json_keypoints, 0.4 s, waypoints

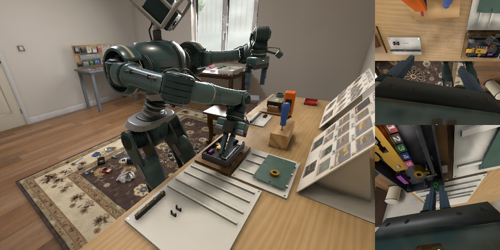R 425 -92 60, 1 -53 -85, 100 1 0, 10. L 401 237 246, -1 0 -100, -22 -98 0, 110. Base. Camera 699 -649 454, -57 71 -42, 79 61 -3
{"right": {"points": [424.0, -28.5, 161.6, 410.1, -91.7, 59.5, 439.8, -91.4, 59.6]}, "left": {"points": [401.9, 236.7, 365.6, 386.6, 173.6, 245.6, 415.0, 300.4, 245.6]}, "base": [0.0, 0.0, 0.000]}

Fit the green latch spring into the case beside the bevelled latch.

{"right": {"points": [424.4, -27.8, 158.5, 415.3, -91.5, 56.7, 435.3, -91.3, 56.7]}, "base": [0.1, -0.1, 0.000]}
